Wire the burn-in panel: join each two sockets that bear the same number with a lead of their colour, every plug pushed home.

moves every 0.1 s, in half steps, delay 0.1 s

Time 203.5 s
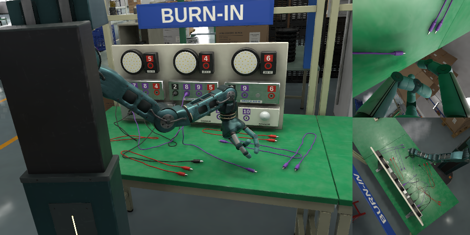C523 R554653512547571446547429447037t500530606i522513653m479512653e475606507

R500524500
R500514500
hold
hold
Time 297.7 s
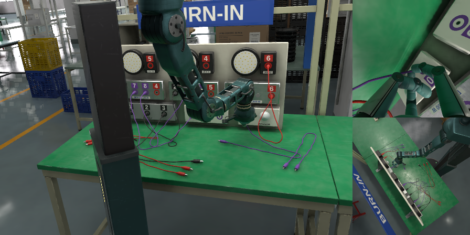C523 R566653588520571568521429568020t500530606i510506649m489506649e511603515

R500500500
hold
R499500502
hold
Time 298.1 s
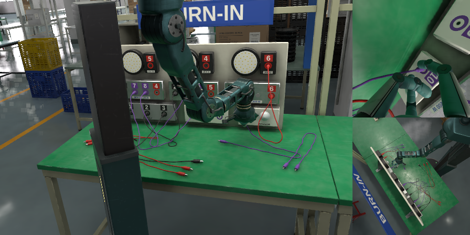C523 R566654588520571568521429568037t500530606i522512652m478513652e511603515

hold
hold
R495480481
R488462460
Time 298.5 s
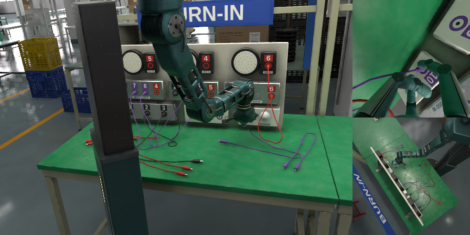C523 R565652587520571568521429568037t500530606i522513652m478513652e510604514

R478458434500498500500
R469464417500494500500
R453480411501474498500
R440496421504454498500
